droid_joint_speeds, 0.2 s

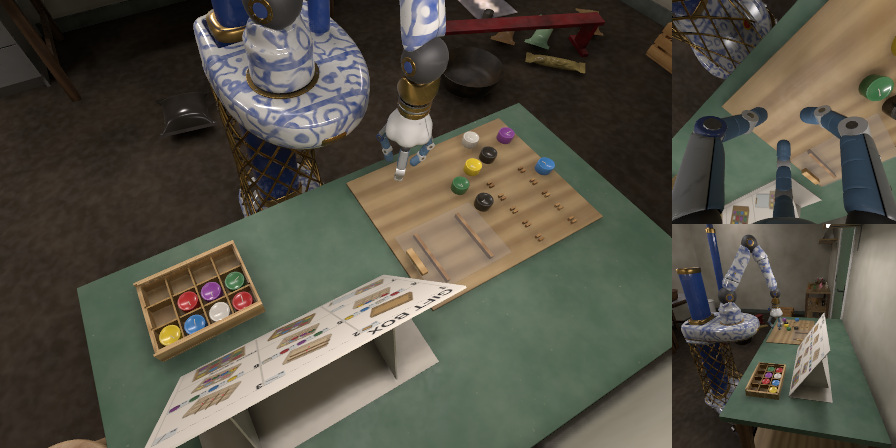R joints -43 26 -17 137 20 19 -11, 339 141 871, 1 -1 -100, 94 33 0, 44, tips 0 -30 146, 26 15 146, -26 15 146. Torso joints 567. Base. Camera 754 -242 1511, -46 25 -85, 47 88 0

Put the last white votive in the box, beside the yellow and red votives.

[-0.70, 0.19, -0.10, -0.36, 0.15, 0.21, 0.37, 0.69, 0.000, 0.000, 0.000, 0.000, 0.000, 0.000, 0.000, 0.000, 0.000, 0.001, 0.000, 0.000, 0.00]
